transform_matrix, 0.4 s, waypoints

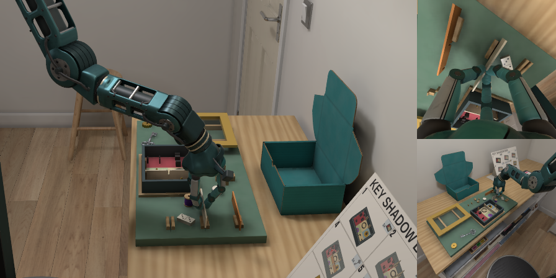R 546 -65 60, 0 0 -100, -96 -27 0, 0, tips 0 -11 153, 6 3 151, -6 4 152. Base. Camera 717 -1176 803, -13 88 -45, 98 17 5
matrix: 0.267 -0.964 0.002 0.546 -0.964 -0.267 0.001 -0.065 0.000 -0.002 -1.000 0.060; gripper: 0.000; thumb: 0.000 -0.011 0.153; index: 0.006 0.003 0.151; middle: -0.006 0.004 0.152
base: 0.000 0.000 0.000

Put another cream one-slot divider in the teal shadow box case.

matrix: 0.266 -0.964 0.001 0.540 -0.964 -0.266 0.001 -0.056 -0.001 -0.001 -1.000 0.105; thumb: 0.000 0.005 0.145; index: -0.009 -0.005 0.141; middle: 0.009 -0.005 0.141
